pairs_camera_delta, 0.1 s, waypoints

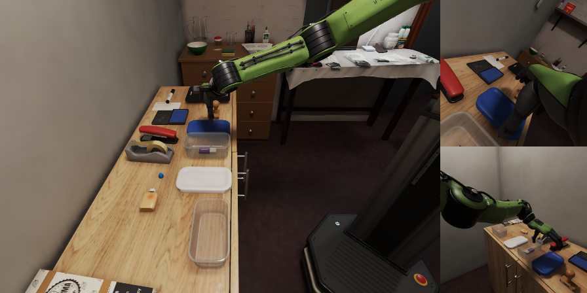R -50 -136 813, -13 66 74, -26 -74 62, 96, tips 15 -20 119, 21 114 120, 4 114 121, -13 115 117. Camera 1327, -3 -77 -64

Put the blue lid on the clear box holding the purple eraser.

position x=-4 y=-2 z=+13 rotation rx=-1.1 ry=+4.0 rz=+2.3 thumb thumb_x=+0 thumb_y=+0 thumb_z=+0 index index_x=+0 index_y=+0 index_z=+0 middle middle_x=+0 middle_y=+0 middle_z=+0 ring ring_x=+0 ring_y=+1 ring_z=-1
